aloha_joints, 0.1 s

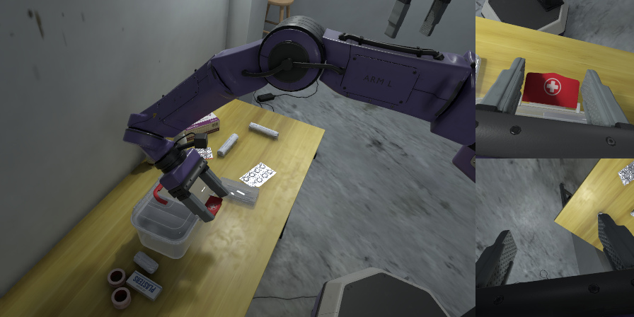R joints 140 0 64 85 116 93 -142, 417 75 440, 0 0 -100, 0 100 0, 94. L joints 101 49 -15 54 40 -113 31, 290 561 130, -51 -56 -65, -74 67 0, 66. Torso joints 683. Camera -135 727 696, 66 -32 -68, -35 -93 11
[1.760, 0.849, -0.265, 0.946, 0.698, -1.979, 0.535, 0.70, 2.446, 0.007, 1.114, 1.482, 2.024, 1.625, -2.476, 1.00, 0.683]

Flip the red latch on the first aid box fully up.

[1.697, 0.859, -0.220, 0.881, 0.743, -2.067, 0.582, 0.80, 2.447, 0.008, 1.114, 1.483, 2.025, 1.625, -2.477, 1.00, 0.683]
